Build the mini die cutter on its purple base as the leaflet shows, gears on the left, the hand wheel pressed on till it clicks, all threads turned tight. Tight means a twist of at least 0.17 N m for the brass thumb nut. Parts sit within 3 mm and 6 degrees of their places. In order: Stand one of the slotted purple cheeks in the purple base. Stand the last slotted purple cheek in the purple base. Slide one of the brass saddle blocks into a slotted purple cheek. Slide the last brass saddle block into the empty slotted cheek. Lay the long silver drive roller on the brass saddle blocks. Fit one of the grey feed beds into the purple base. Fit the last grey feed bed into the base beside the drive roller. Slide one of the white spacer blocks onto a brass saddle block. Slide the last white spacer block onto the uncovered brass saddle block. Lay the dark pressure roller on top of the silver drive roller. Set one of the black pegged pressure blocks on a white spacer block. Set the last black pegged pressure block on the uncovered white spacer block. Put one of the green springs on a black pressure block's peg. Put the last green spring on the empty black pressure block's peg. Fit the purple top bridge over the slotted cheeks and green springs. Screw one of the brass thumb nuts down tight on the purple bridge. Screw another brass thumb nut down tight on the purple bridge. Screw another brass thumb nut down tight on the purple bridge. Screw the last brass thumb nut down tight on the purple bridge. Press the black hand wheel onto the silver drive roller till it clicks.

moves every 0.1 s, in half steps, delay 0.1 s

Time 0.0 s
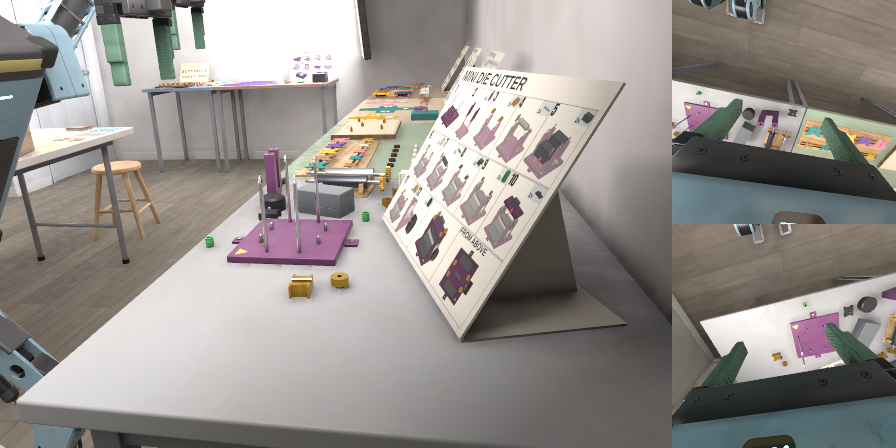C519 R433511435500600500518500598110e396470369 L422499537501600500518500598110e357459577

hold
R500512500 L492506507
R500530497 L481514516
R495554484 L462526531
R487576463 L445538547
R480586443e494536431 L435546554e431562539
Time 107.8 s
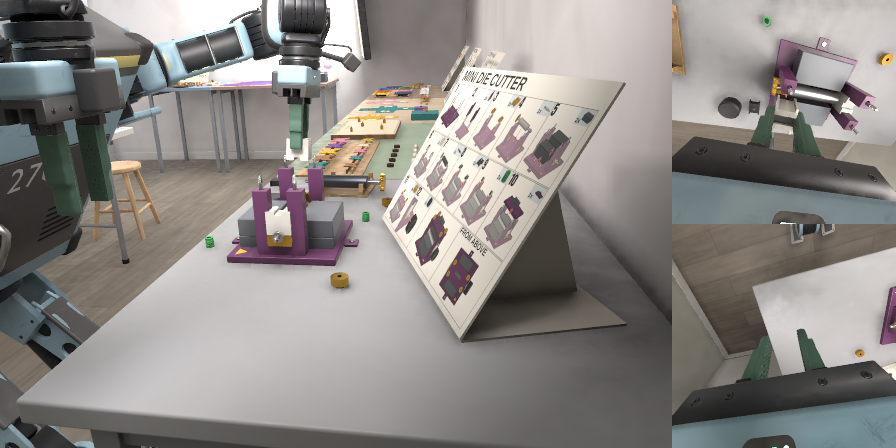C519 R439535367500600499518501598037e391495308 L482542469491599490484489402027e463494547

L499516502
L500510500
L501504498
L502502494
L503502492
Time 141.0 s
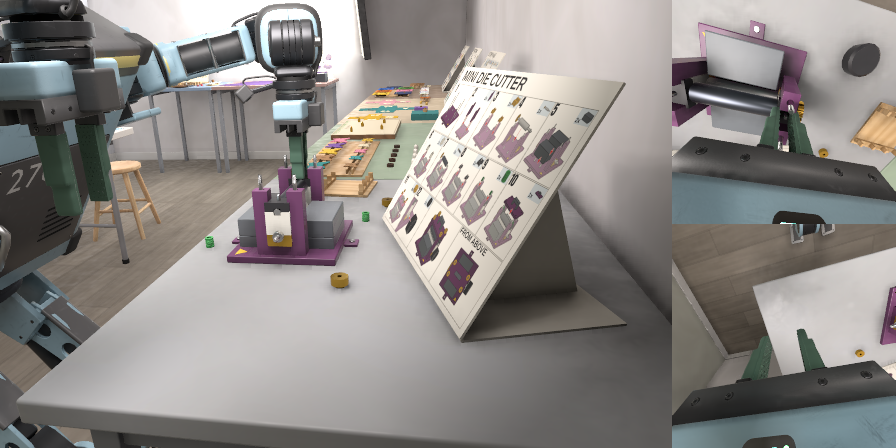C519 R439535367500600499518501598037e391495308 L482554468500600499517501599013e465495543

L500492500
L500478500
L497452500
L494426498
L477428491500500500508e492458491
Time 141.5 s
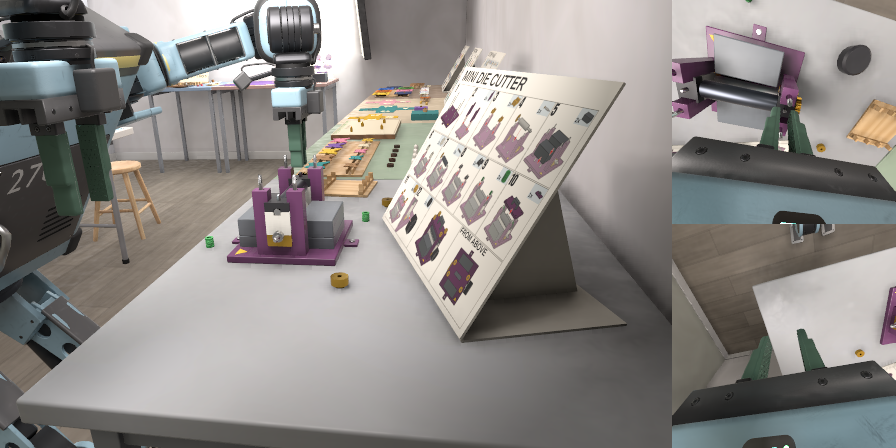C519 R439535367500600499518501598037e391495308 L482547468500600499517501599013e465493543

L449452477
L422496467502500501514
L401538459
L393568456500500500507
L392582455e523514439
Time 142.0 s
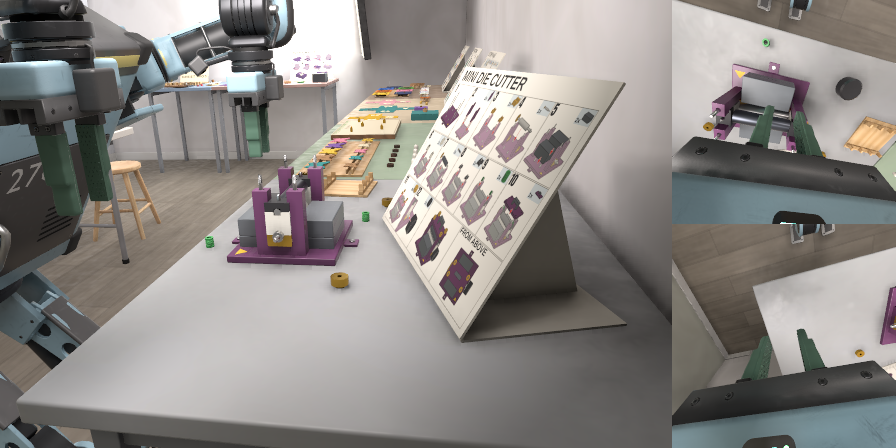C519 R439535367500600499518501598037e391495308 L464544460500600500517500599035e465487538

L405586460e522516434
L425586470
L453576480
L477558491
L492534497
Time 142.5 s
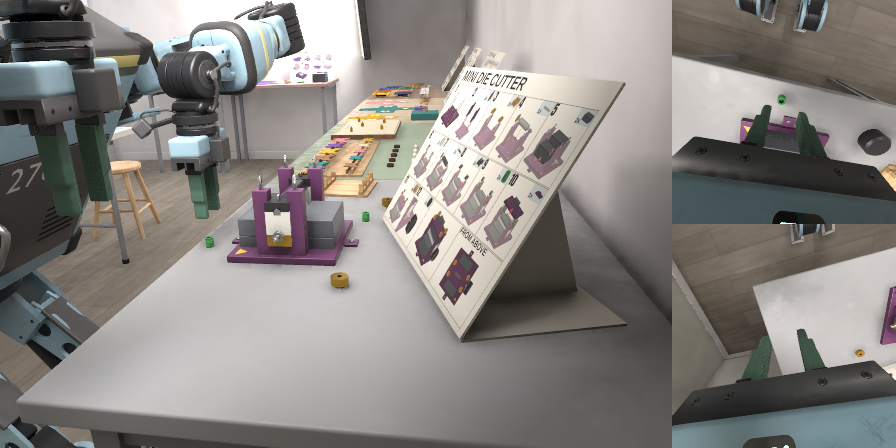C519 R439535367500600499518501598037e391495308 L444565452500600500517500599036e470493522

hold
L500502500
hold
hold
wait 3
L501516498
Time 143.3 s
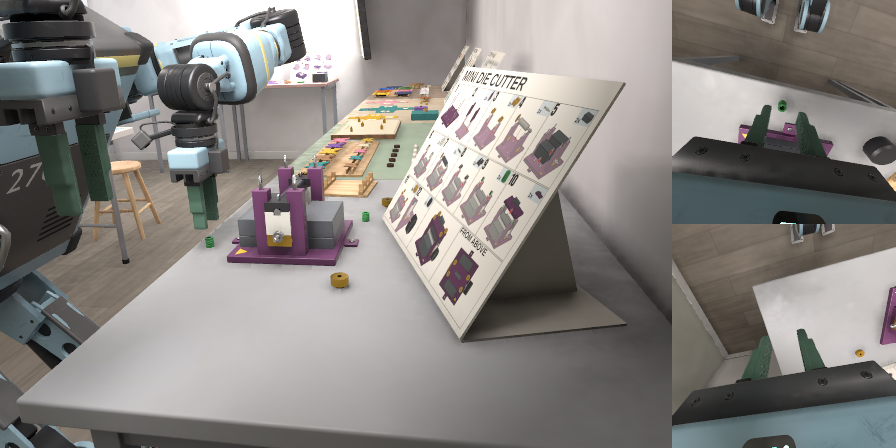C519 R439535367500600499518501598037e391495308 L444568452500600500517500599036e471496521

L501534496
L501542496
L500536497
L500524500
hold
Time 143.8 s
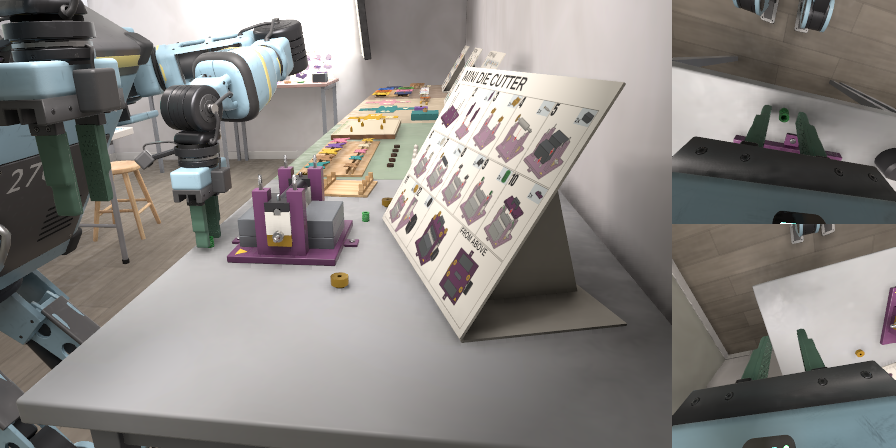C519 R439535367500600499518501598037e391495308 L444577451500600500517500599036e472501519

hold
L500498500500500500464
hold
L500500500
hold
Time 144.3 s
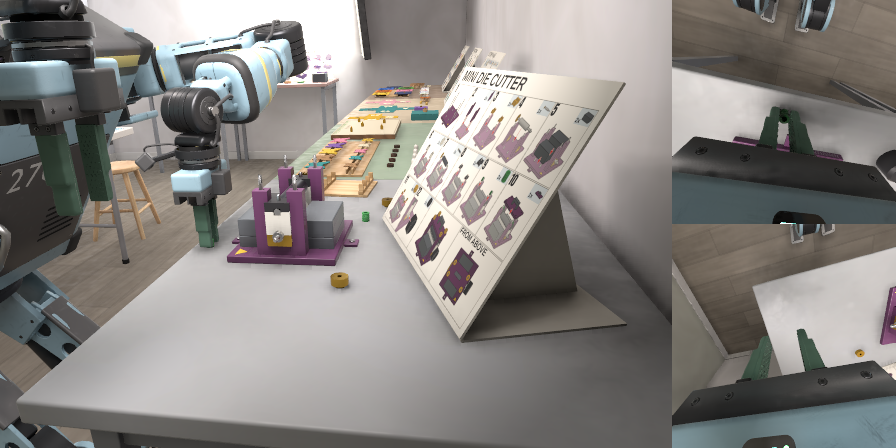C519 R439535367500600499518501598037e391495308 L444577451500600500517500599013e472502519

hold
hold
L500482500
Re498500499 L501458498e495468506
L512422494e490446510
L525392486
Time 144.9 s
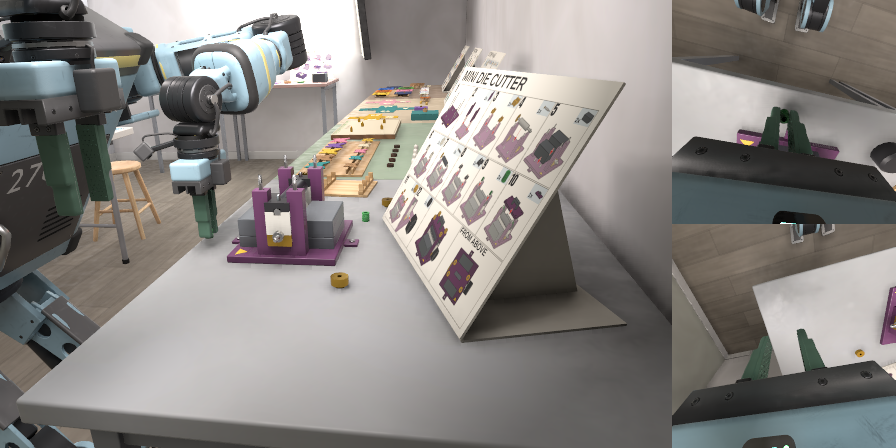C519 R439535367500600499518501598037e391495308 L445571451500600500517500599012e472499520

L552380474
L577384460
L597404447
L605432443e498482456
L595484449e502498454
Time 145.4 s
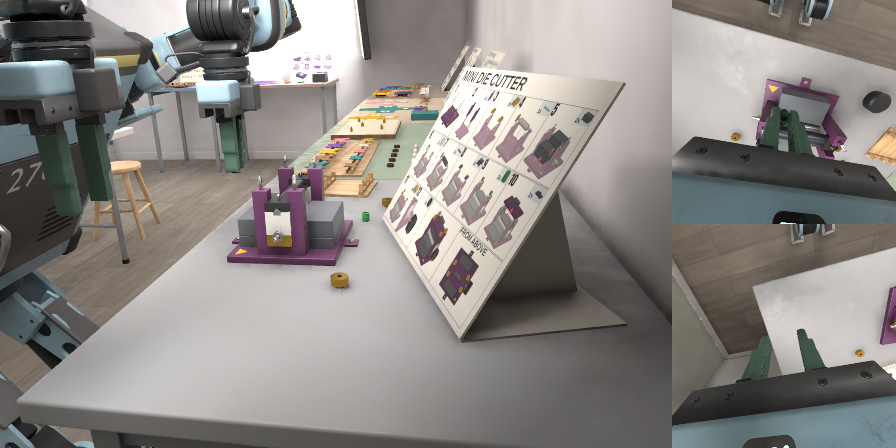C519 R439535367500600499518501598037e391495308 L463542441500600500517500599012e469486519

L577526460500502497500e507518460
L548548476
L521546488
L505530496
L501512498
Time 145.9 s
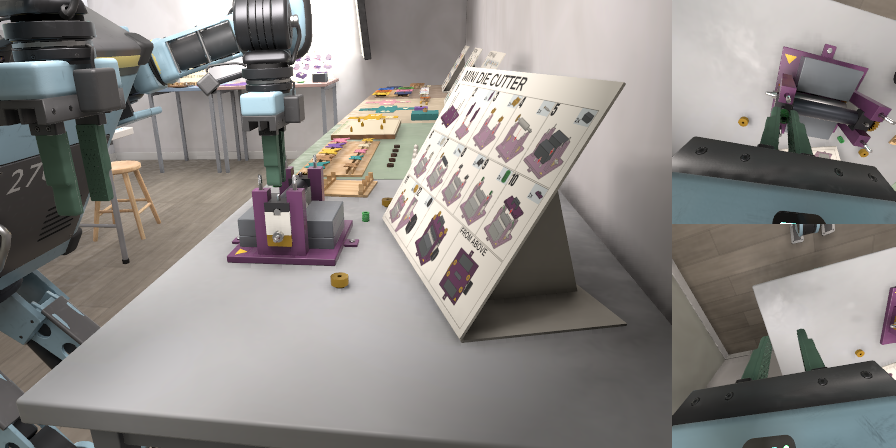C519 R439535367500600499518501598037e391495308 L477548434500600500518500598012e470490510

hold
hold
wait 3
L500502500500498500500
L501504498
L501510498
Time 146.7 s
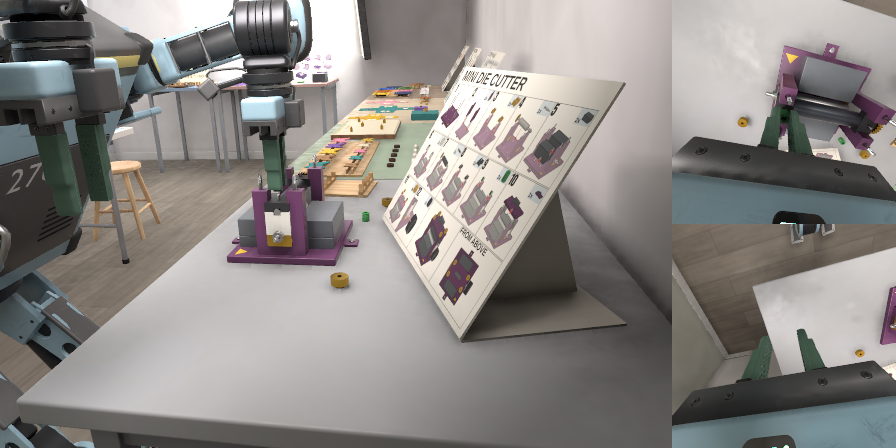C519 R439535367500600499518501598037e391495308 L477549434501600500517500599012e471490510

L500516500502500501500
L500518500
L502516501
L502510501
hold
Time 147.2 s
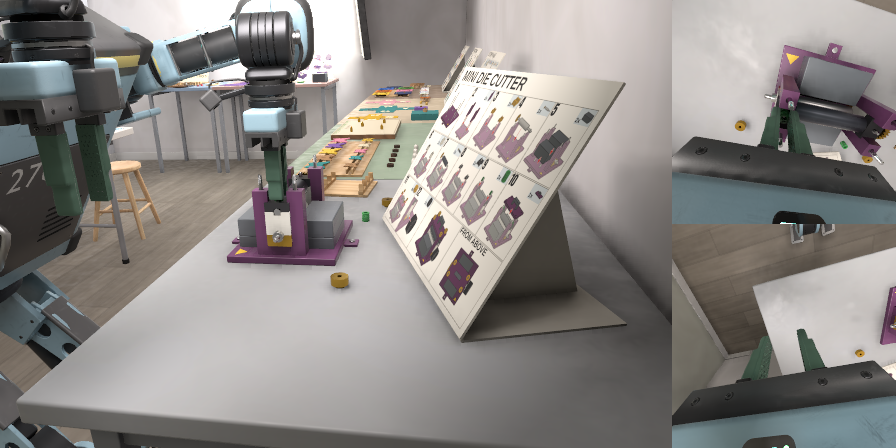C519 R439535367500600499518501598037e391495308 L477553433500600500517500599012e471492510

hold
L500504500500500500512
hold
hold
hold
L500496500
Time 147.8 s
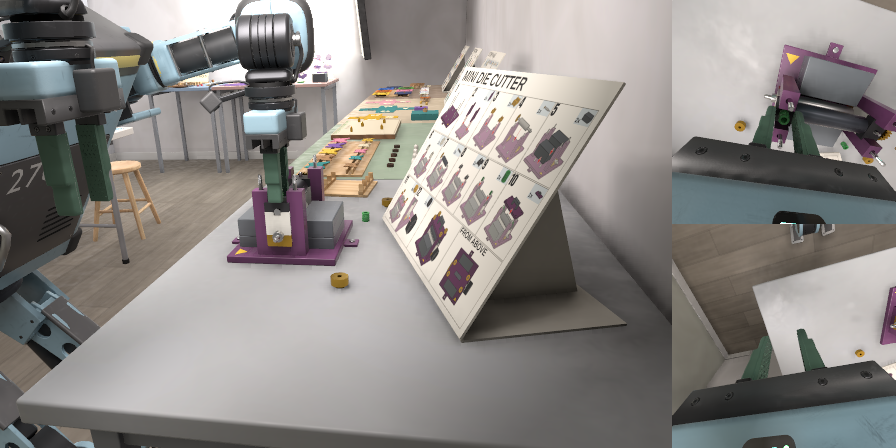C519 R439535367500600499518501598037e391495308 L477553433500600500517500599024e471493510

L500484500
L502466501
L505442506
L510426513500500500503e489462512
L527440535e491472528
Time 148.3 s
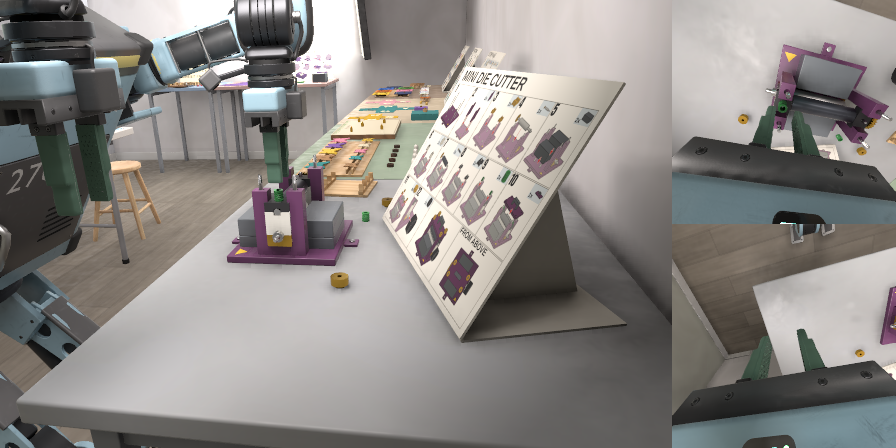C519 R439535367500600499518501598037e391495308 L478544434500600500517500599025e470490511

L545464556500500500503e494488548
L562490578e497504565
L572510591500500500503e496516572
L574538595e496528572
L572562594500500500503
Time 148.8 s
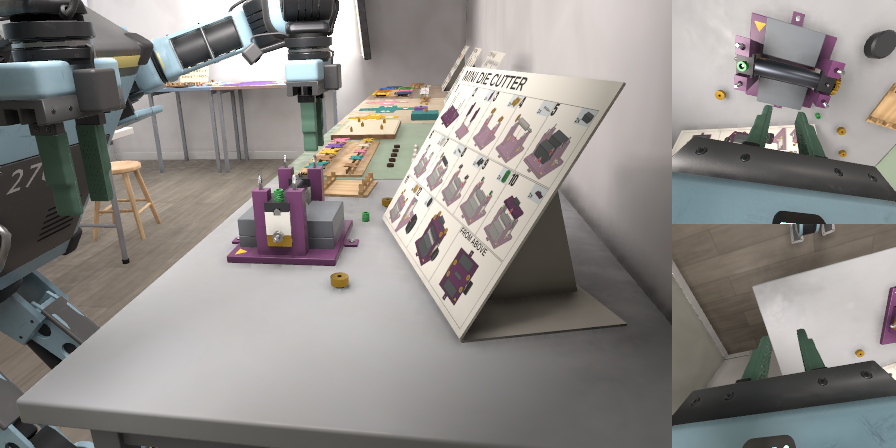C519 R439535367500600499518501598037e391495308 L492539453500600499517500599033e469487524

L570576590
L567582584
L553584567
L539582549e498538523
L519566524e500528510
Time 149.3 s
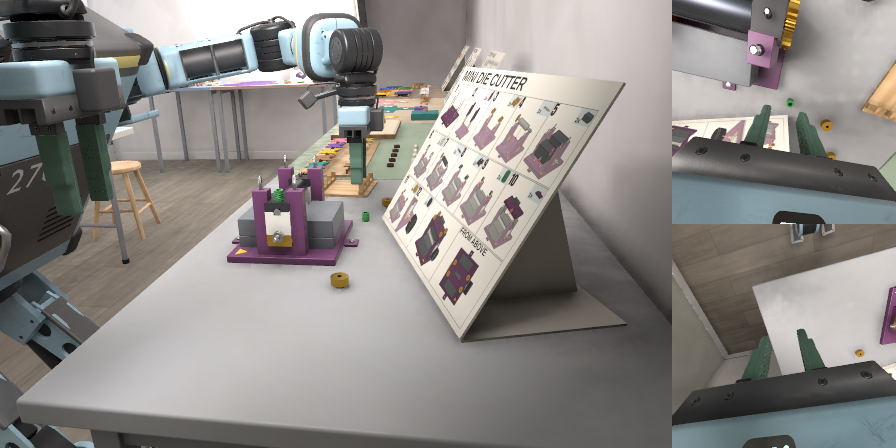C519 R439535367500600499518501598037e391495308 L509560474500600499517501599036e468500539

L507544508e502518501
L502522501
hold
hold
hold
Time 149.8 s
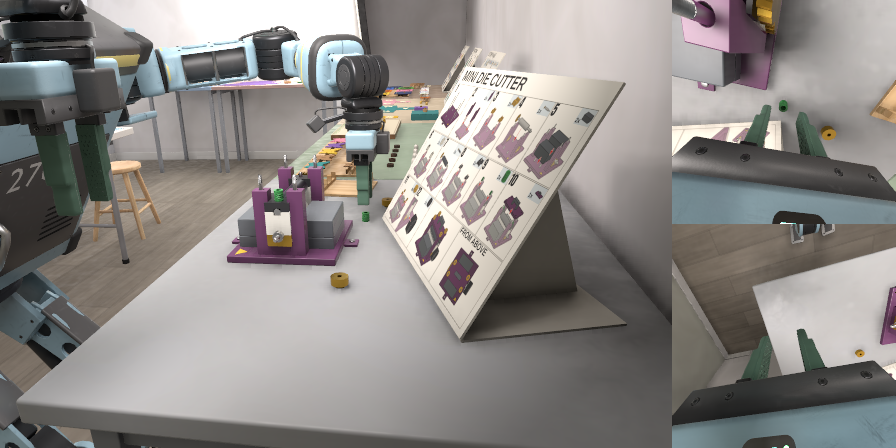C519 R439535367500600499518501598037e391495308 L511568476500600500517500599036e468504540

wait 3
L498516499
L500532497
L498542499
L500538500
L500522500
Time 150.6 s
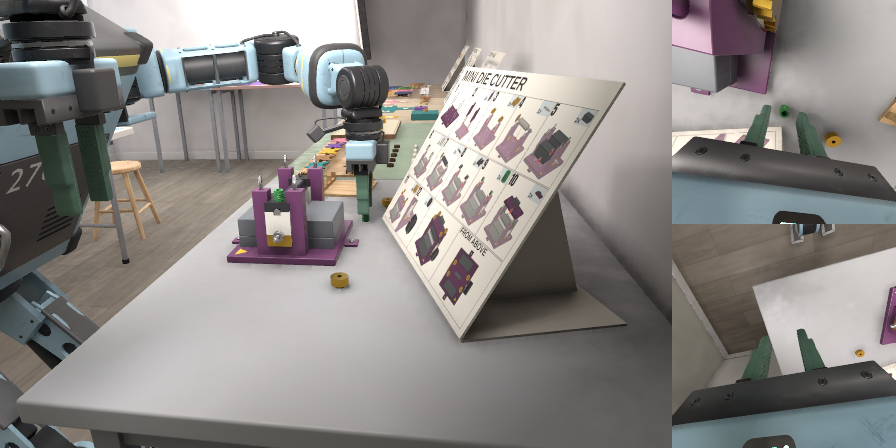C519 R439535367500600499518501598037e391495308 L510574476500600500517500599036e468507539

L500508500
hold
L500500500500500500464
hold
hold
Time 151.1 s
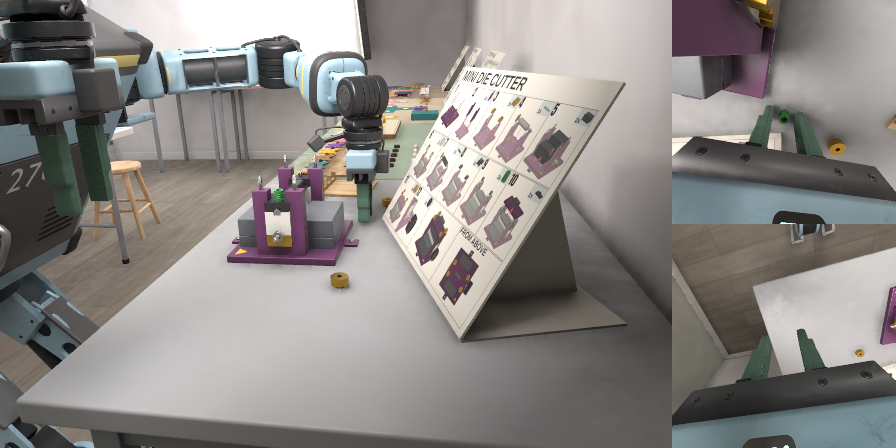C519 R439535367500600499518501598037e391495308 L511577476500600500517500599023e468509539

hold
hold
hold
L500484500
L497462500
L486428502e494458508
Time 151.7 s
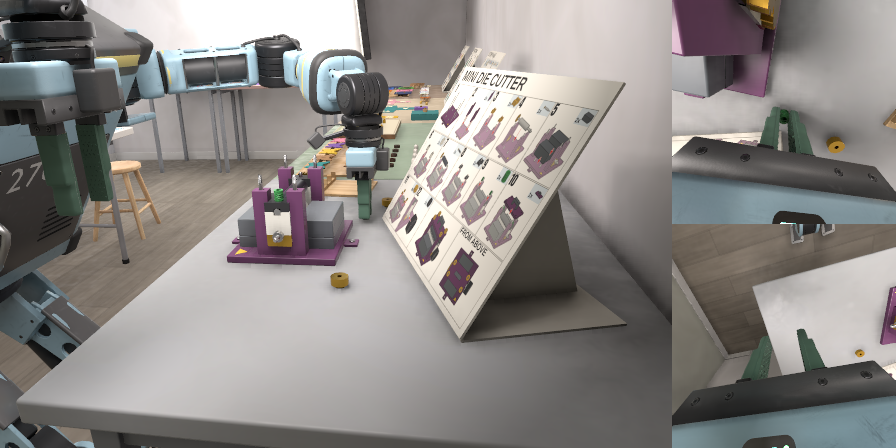C519 R439535367500600499518501598037e391495308 L511574476501600500517500599013e468508539

Re498500499 L469404505
L439394512
L407412518e471454546
L402436514502502501500
L411472506
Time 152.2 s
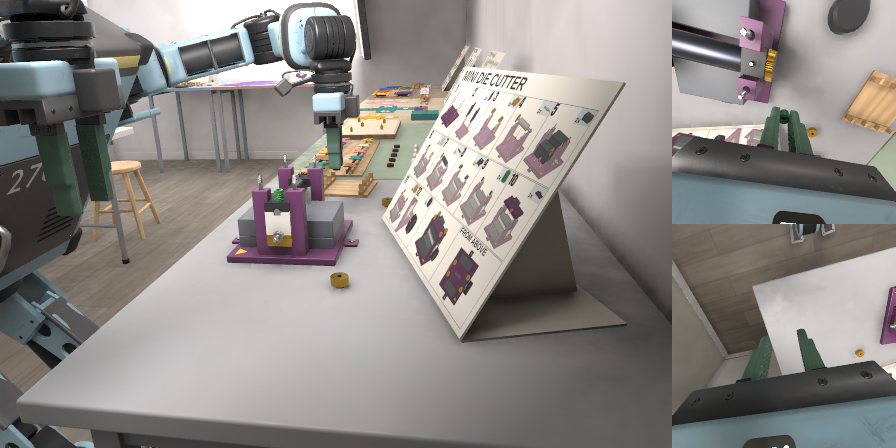C519 R439535367500600499518501598037e391495308 L495551479501600500517500599013e463496547

L437490478
L464498451
L480502443
L489502454
L495500476
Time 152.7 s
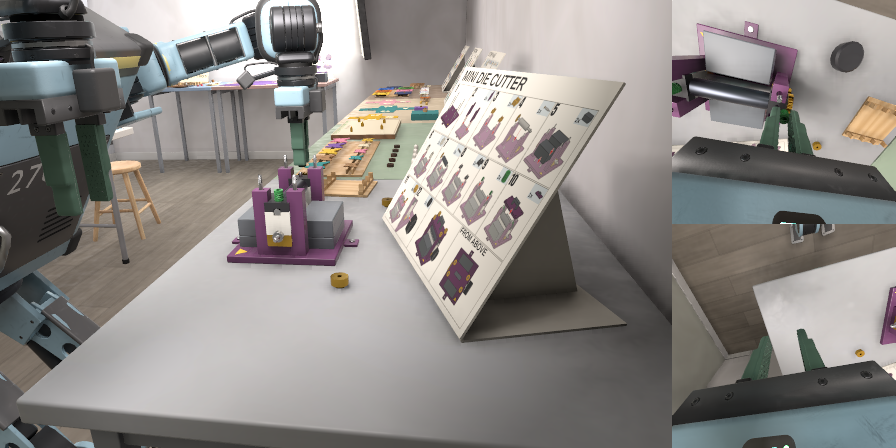C519 R439535366500600499518501598037e391495308 L483549470500600501518499598013e464493545

hold
hold
hold
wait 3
L500510500500498500500
L499520502
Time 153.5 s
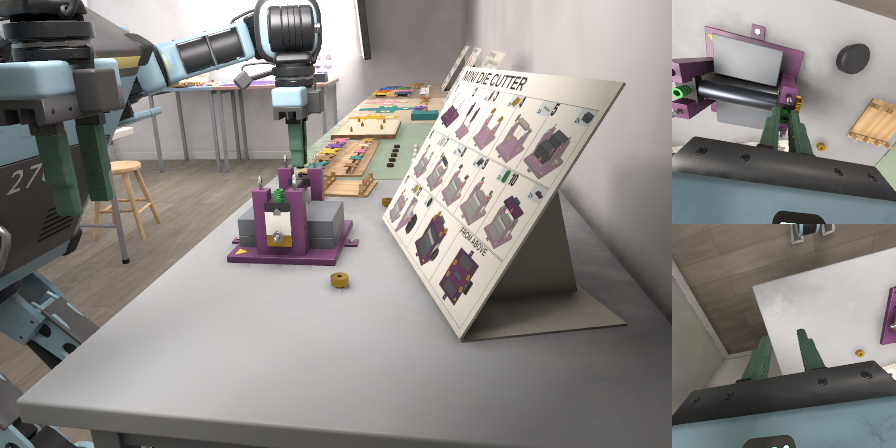C519 R439535367500600499518501598037e391495308 L482549468500600500518500598013e465493543

L499522502e499502504
L502518501
L500510500
L500504500
hold
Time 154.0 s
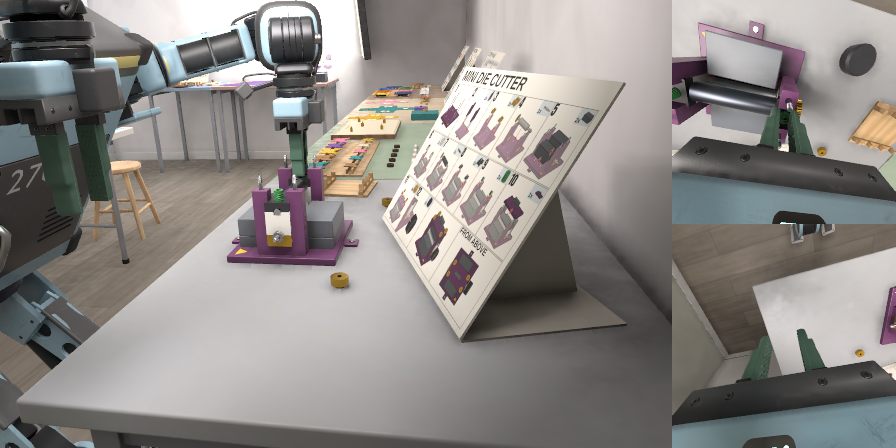C519 R439535367500600499518501598037e391495308 L482553468500600500517500599013e465494543

L500502500500500500500
L500504500500500500511
hold
L500502500
hold
